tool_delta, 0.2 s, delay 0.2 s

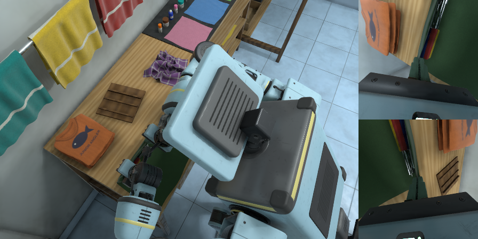R -135 954 430, -50 82 30, -72 -58 38, 2. L -214 954 299, -50 81 30, 71 59 -40, 2. Base. Camera 1811, -1 88 48, 100 2 0

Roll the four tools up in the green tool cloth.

R501485500484499500498 L500513502516500500498 B500500500
